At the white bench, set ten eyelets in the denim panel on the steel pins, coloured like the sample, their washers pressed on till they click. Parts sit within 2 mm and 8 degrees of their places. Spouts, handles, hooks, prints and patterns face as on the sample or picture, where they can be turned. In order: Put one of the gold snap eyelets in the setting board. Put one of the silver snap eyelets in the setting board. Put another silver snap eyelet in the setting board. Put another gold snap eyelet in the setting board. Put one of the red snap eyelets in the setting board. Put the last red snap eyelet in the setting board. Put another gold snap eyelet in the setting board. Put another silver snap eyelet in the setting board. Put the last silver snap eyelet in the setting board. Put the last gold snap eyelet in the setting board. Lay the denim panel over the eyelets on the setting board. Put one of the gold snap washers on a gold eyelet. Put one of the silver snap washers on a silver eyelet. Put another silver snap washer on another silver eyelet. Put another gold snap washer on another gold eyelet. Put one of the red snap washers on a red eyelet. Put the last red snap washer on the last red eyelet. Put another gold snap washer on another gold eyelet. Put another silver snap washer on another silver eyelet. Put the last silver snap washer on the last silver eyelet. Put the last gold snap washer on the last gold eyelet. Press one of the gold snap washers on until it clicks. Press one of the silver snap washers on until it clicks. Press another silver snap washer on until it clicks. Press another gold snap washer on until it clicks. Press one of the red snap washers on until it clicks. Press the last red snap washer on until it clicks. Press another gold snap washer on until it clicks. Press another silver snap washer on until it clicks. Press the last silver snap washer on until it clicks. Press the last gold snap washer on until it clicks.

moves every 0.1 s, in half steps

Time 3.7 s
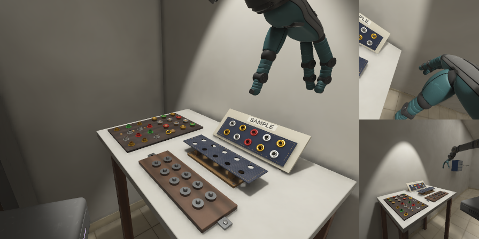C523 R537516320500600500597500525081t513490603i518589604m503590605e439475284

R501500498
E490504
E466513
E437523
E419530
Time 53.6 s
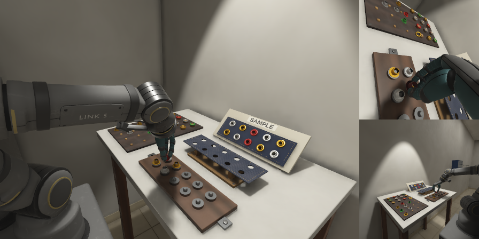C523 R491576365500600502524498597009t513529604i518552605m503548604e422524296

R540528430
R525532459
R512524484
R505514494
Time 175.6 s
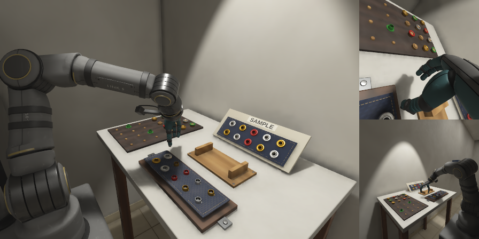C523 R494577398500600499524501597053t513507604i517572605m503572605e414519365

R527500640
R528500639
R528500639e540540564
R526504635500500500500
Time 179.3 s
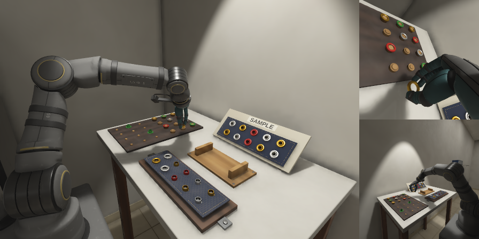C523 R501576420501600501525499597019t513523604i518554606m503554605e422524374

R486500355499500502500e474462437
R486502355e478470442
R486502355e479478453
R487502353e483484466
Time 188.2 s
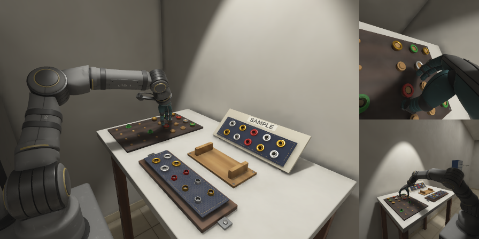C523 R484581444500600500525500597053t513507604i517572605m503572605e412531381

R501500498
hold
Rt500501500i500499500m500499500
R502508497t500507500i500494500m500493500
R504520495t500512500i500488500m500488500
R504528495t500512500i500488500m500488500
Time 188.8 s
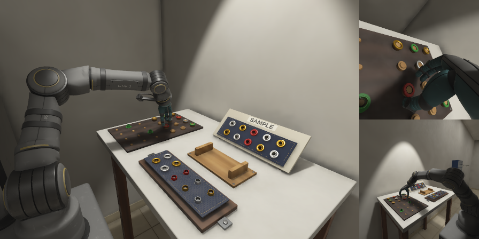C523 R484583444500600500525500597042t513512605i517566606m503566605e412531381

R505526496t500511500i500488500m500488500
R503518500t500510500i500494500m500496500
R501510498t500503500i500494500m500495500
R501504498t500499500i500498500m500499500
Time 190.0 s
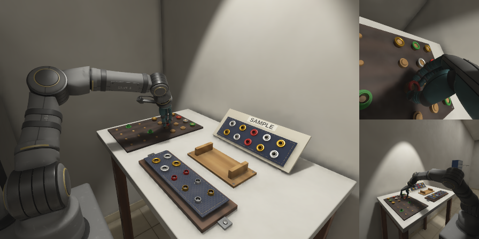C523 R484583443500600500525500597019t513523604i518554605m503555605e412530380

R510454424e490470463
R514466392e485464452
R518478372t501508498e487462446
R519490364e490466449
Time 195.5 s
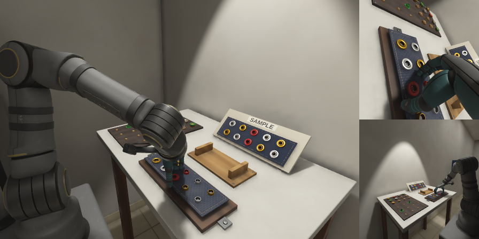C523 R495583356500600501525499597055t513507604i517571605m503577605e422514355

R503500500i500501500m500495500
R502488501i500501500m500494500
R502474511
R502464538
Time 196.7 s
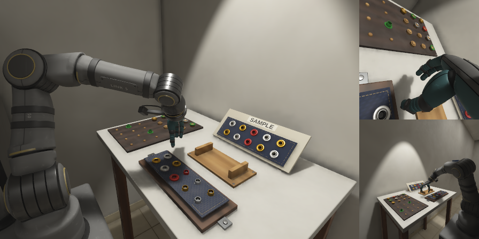C523 R496577396499600499525501597053t513507604i518572605m503572605e416519365

R504500646
R502500644
R502500644
R505500644
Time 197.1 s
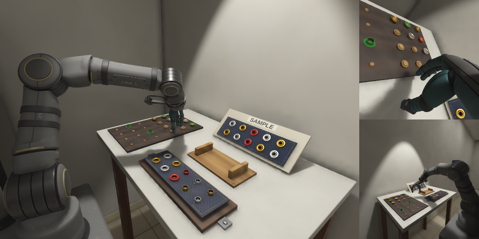C523 R496577419499600499525501597053t513507604i518572605m503572605e418522371

R505500644e526544560
R505500644e529552563
R505500644e533558563
R505500644e543562560
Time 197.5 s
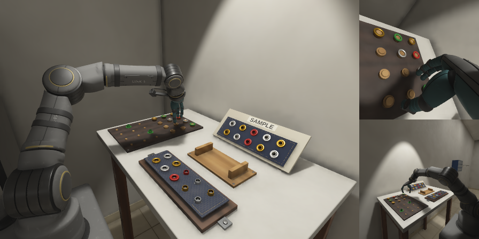C523 R496576443500600499525501597053t513507604i518572605m503572605e422530381

R504502641e552566555
R505506637e562570547
R504514621e566570538
R503524591
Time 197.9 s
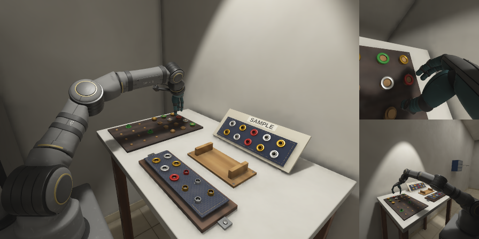C523 R497578464499600499525501597053t513507604i518572605m503572605e432541389

R502528558
R503520530
hold
hold
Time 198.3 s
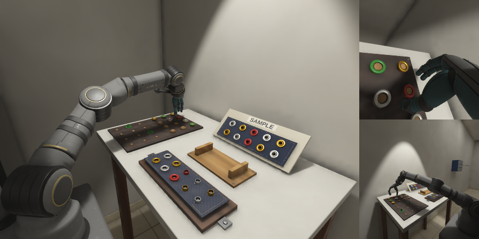C523 R497581470500600500525500597053t513507604i518572605m503572605e437546392

R503498500501498498500
hold
hold
R505512496t500502500i500498500m500499500
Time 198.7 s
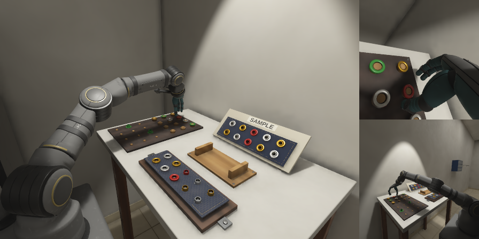C523 R497581470500600500524500597053t513507604i518572605m503572605e437546392

R509524494500502500500t500507500i500493500m500493500
R509530494t500513500i500488500m500488500
R505526496t500512500i500488500m500488500
R502516497t500511500i500488500m500488500
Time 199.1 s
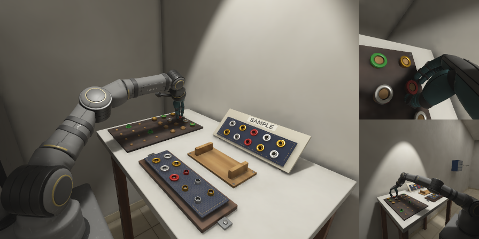C523 R498585470500600500525500597029t513518604i518560605m503560605e436547392

R501508498t500509500i500495500m500495500
Rt500503500i500495500m500495500
Rt500499500i500499500m500499500
R501500498t500503499i500496499m500498499
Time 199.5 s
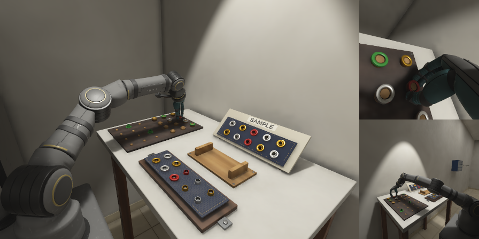C523 R498586470500600500525500597022t513521605i518556606m503555606e436547392

Rt501506498i500495498
R501492498m500498499
R501482496t500507498i500494499m500496499
R502464487
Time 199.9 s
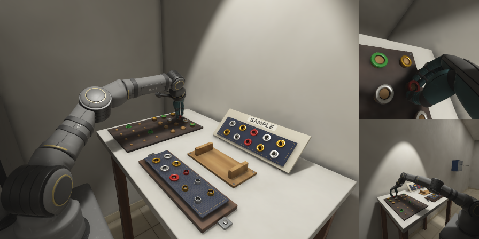C523 R498585469500600500525500597020t513522604i518555605m503554605e436547392

R504450471
R504448436t500506499i499496499m500498500
R505456400e451440469
R506472371e440432460
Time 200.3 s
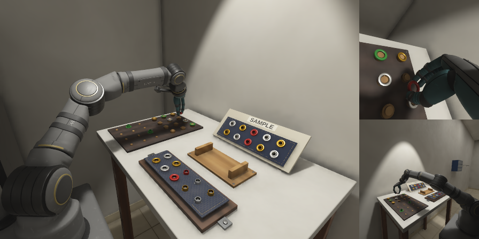C523 R499577459500600500525500597020t513522604i517554605m503554605e432540389

R507484357t501507499i500495499e445432453
R507494350t501508499m501497499e454434447
R507500350t501509498i500494499e463440442
R508502348i500494498e472446440
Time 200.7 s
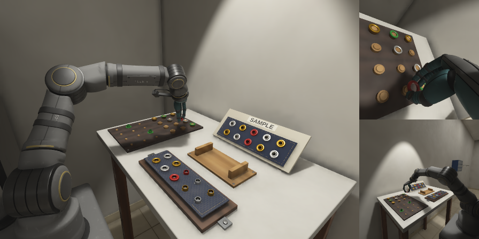C523 R500576436501600501525499597019t513522604i518554606m504554605e424529381

R508502348t501510498i499493498m500495499e480450439
R508500348e484454439
R507500350e490460441
R507500350e494466444
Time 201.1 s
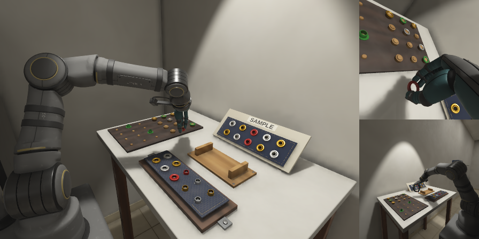C523 R501576412500600501525499597019t513522605i517554605m503553606e421522371

R507500350e497470449
R510500349e503476455
R510500349e508480459
R510500349e512482462
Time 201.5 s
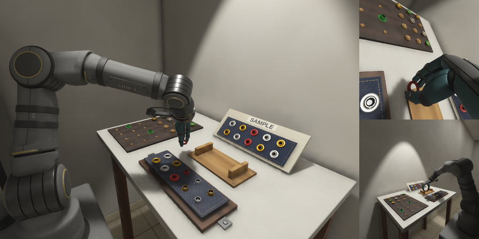C523 R502577388500600501525499597019t513522605i517554605m503553606e421517363

R509502351e518484461
R506506361
R507514377
R504522412
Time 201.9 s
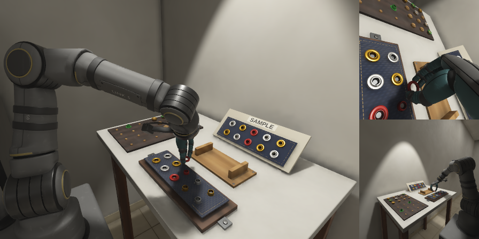C523 R503578366500600501525499597019t513522605i517554605m503553606e424515356

R504526446
R503520475500500500500t500508498i500495499m500498499
R503512490
hold
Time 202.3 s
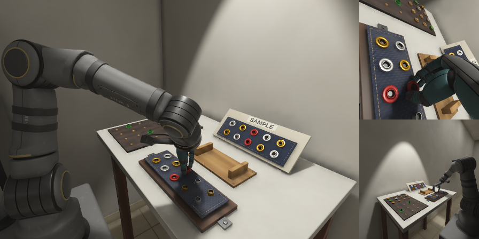C523 R503581361500600501525499597019t513522605i517554606m503554606e427514353

hold
hold
R502500504
R503500507
R503502507
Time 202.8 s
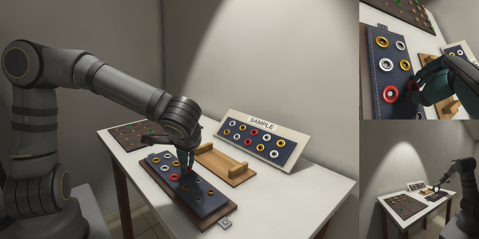C523 R503581361500600500525500597019t513522605i518554606m503554606e427514353

hold
R502506501
R501510498
R501512498
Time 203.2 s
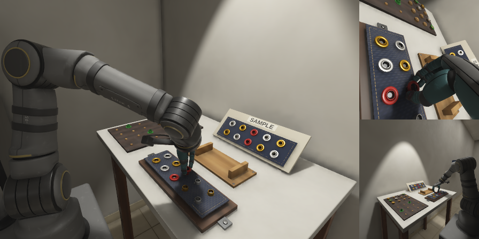C523 R503582362500600500525499597019t513522605i518554606m503554606e427514352

R501512498
hold
hold
Rm500496498
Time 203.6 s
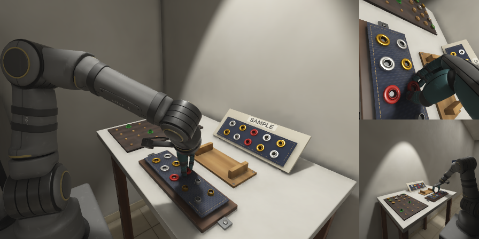C523 R503583362500600501525499597019t513522605i518554606m503554606e427513352

Rt500509498i500494498
Rt500510497i500493498
hold
hold
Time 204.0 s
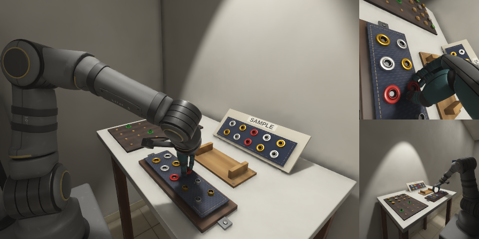C523 R503583362500600500525499597019t513522604i518554605m503553605e427513352

Rt500510498
hold
hold
hold
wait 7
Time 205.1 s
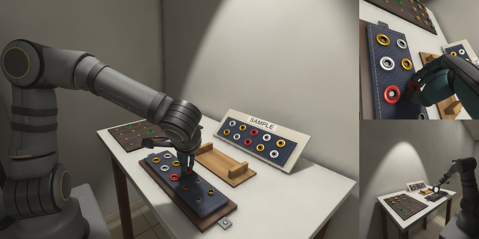C523 R503583362500600500525500597019t513522604i518553605m503553605e427513352

hold
Rt500509498i500494498m501497499
Rt500504499i500498499m500499499
Rt500499500i500501500m500501500
Ri500501500
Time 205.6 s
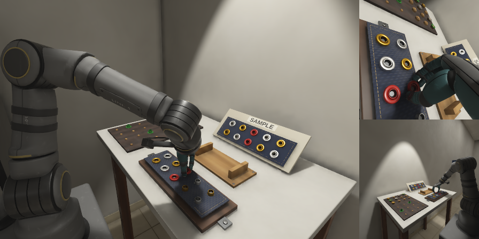C523 R503583362500600500525500597021t513522604i518554605m503554605e427513352

Rt500498500i500502500m500502500
Rt500497500i500503500m500502500
Rt500495500i500505500m500505500
Rt500488500i499513500m500511500
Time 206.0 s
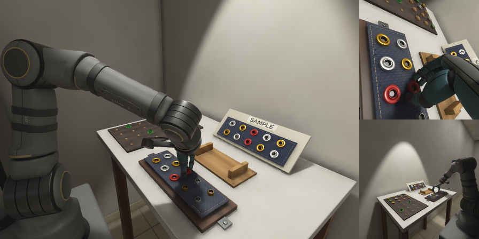C523 R503583362500600500525500597026t513519604i518558605m503558605e427513352

Rt500481500i499520500m500518500
Rt500480499i499520499m500518499
Rt500484499i499516499m500511500
R502502501i500506499m500501500
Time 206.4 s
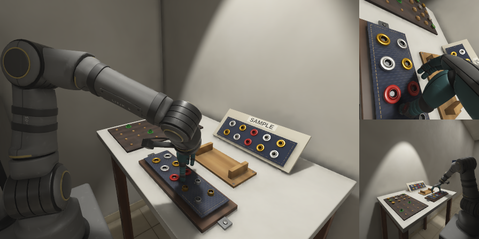C523 R503584362500600500525500597067t513499604i517580605m503576605e427513352

Rt500496499i501496500
Rt500504500i501493501m500497500
Rt500507501i500494501
Rt500508501
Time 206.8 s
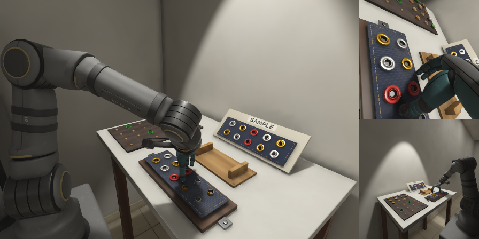C523 R503584362500600500525500597061t513500604i518573605m503573605e427513352

Rt500508501
hold
Ri500497500m500498500
Rt500509500i500494500m500497500
Rt500511500i500493500m500496500
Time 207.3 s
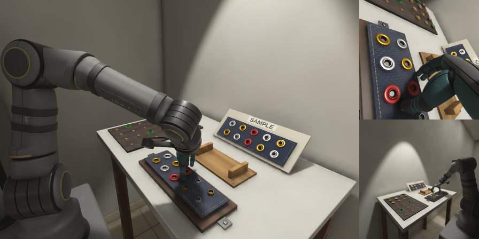C523 R503583362500600500525500597052t513506604i517571605m503571605e427513352

hold
Rt500504500i500496500m500499500
R500492500t500501500i500498500
R498478506t500498500i500499500m500501500
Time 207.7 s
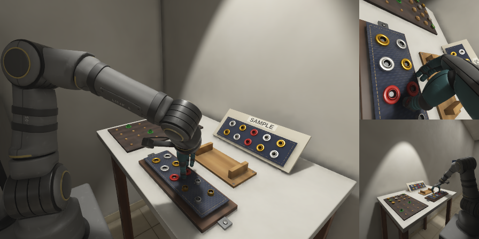C523 R503583362500600500525500597045t513511604i517568605m503569605e427513352

R491468530i501501500
R480464562t500496500i501504500m500503500
R469472598
R458480623
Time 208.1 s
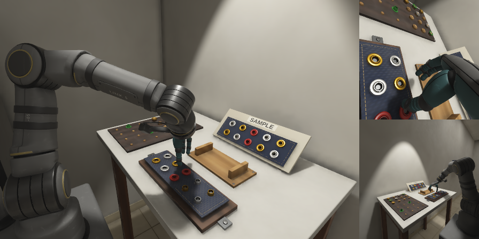C523 R500578372500600500525500597052t513508605i518572606m503572605e423516359

R455490638
R453496641t500499500
R452500643
R452500643
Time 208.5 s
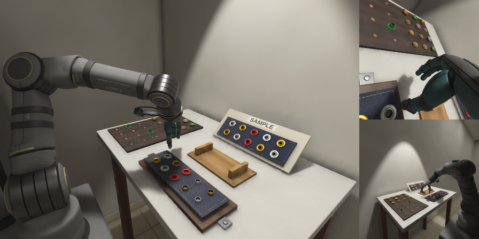C523 R492577395500600500525500597053t513507605i518572605m503572605e412521368

R452502643
R452500643
R453500644
R453500644
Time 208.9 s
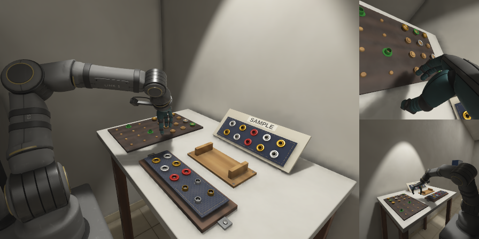C523 R484577418500600500525500597053t513507605i518572605m503572605e406526372

R453502641e484532536
R453500641e491536540
R453502641500500500500e497540542
R453502644e506542543
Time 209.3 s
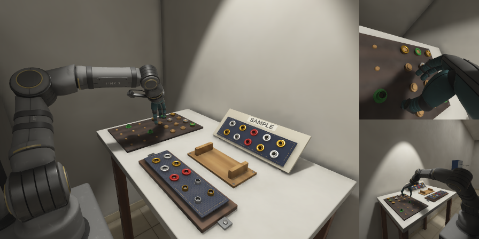C523 R477577441500600499525501597053t513507605i518572605m503572605e404531378

R455504638e512544545
R457508632e516546546
R466518606e516542539
R475526576e512532528
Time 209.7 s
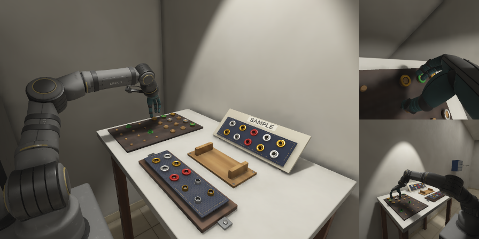C523 R470579462500600499525501597053t513507605i518572605m503572605e406538386

R488524541e507520517
Re503510510
R501506506
hold
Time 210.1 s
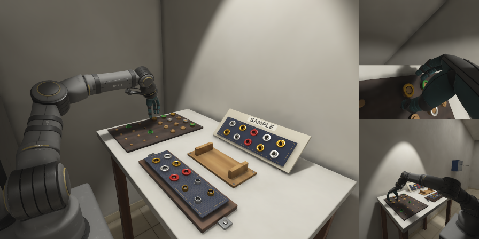C523 R468582465500600500525500597053t513507605i518572605m503572605e406541388

hold
hold
R504510498t500504500i500496500m500496500
R505520496502498501500t500510500i500490500m500490500
R505526496t500512500i500489500m500488500
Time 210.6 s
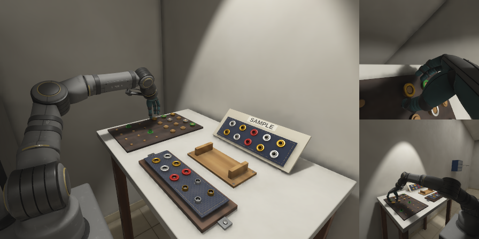C523 R469583465500600500525500597046t513510605i518568606m503568605e406541388

R505524496t500511500i500488500m500488500
R502516497t500510500i500489500m500489500
Rt500506500i500494500m500495500
Ri500496500m500496500
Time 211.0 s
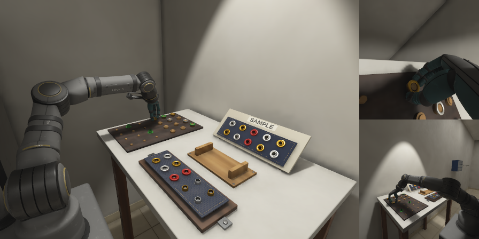C523 R469586465500600500524500597022t513522605i518556606m503555605e406542388

Rt500502499i499497499m500499500
Rt501506498i499494498m500498499
R503498500t501509498i499493498m501497499
R503492500
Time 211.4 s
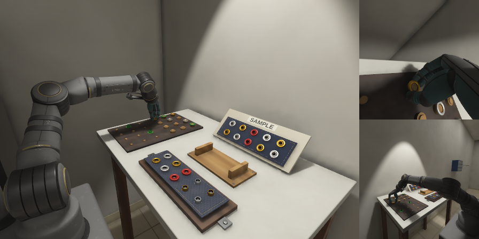C523 R469586465500600500524500597020t513522604i518555605m503554605e406542388

R502480497t500509498i500493498m500497499
R505464486
R509450470
R520448435t501509498e491468474
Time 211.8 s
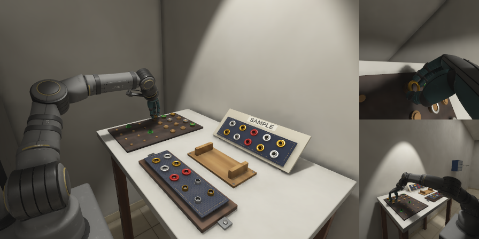C523 R470582464500600500524500597019t512523604i518554605m503554605e407540387

R530456401e485460462
R538472372e481456454
R540486359e483454451
R542496353e489456450
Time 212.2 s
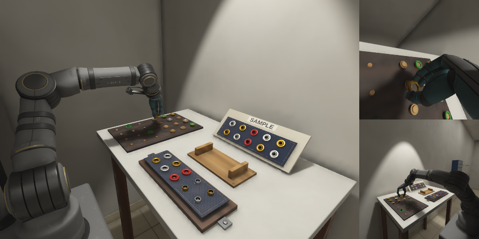C523 R475576446500600501524499597019t512523604i518554605m503554605e404533380

R542500353e494460454
R543500351e502464457
R543500351e507468463
R541500350
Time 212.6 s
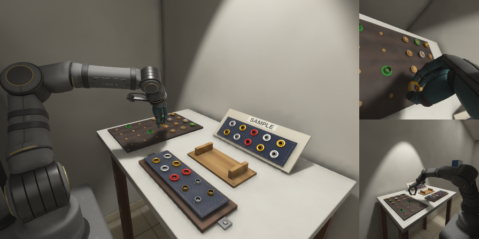C523 R481576423500600501524499597019t512523604i518554605m503554605e403527373

R541502350
R543502351
R543500351
R543500351
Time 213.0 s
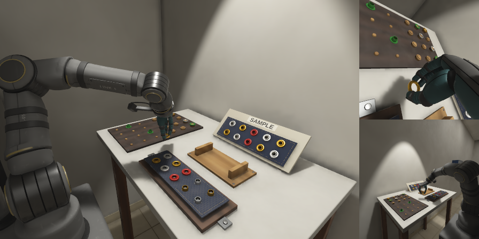C523 R488576399500600501524499597019t512523604i518554605m503554605e407522368

R543500351
R542500353
R542500353
R542500353
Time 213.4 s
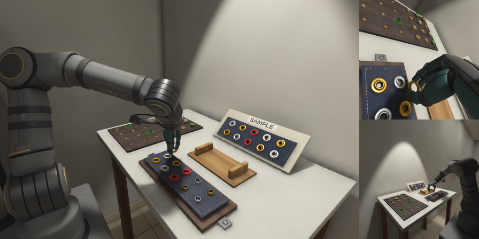C523 R494576375500600501524499597019t512523604i518554605m503554605e416517362

R541502354
R539508363
R535514380
R526522413
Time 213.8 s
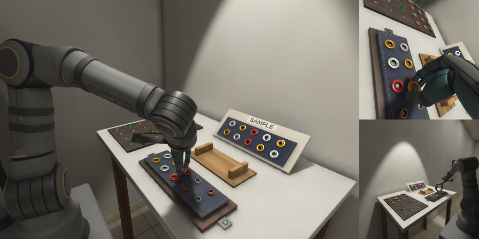C523 R501577353500600501524499597019t512523604i518554605m503554605e426513350

R517526446
R509522474
hold
hold
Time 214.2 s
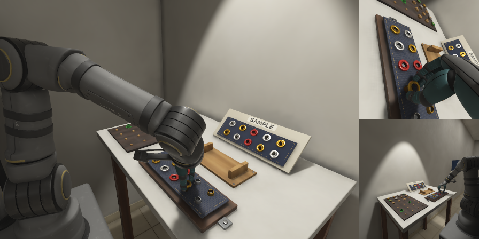C523 R503581346500600501524499597019t512523604i518554605m503554605e429512342

hold
hold
R499500502
R496502502
hold
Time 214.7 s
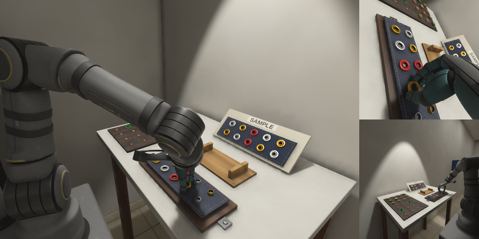C523 R502581346500600500524500597019t512523604i518554605m503554605e428512343

R499504502
R500506500
R502510501
R500510500
